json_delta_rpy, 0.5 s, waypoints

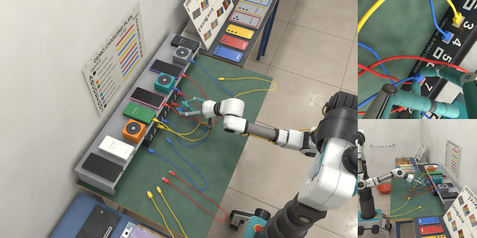R 633 -268 49, 84 1 -55, 55 0 84, 39, tips 0 53 154, 12 3 200, -12 4 200. Base. Camera 223 572 1385, 25 -49 -83, -90 -44 -1

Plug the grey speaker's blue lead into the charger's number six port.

{"arm": {"position": {"x": 18.4, "y": 11.9, "z": -13.0}, "rotation": {"roll": -0.1, "pitch": -0.4, "yaw": 0.7}, "grip": 0.14, "thumb": {"thumb_x": 0.0, "thumb_y": 0.0, "thumb_z": -0.1}, "index": {"index_x": -15.2, "index_y": -2.4, "index_z": -4.8}, "middle": {"middle_x": 15.2, "middle_y": -2.8, "middle_z": -4.8}}, "base": {"forward": 0.1, "left": 0.7, "turn_left": 0.0}}
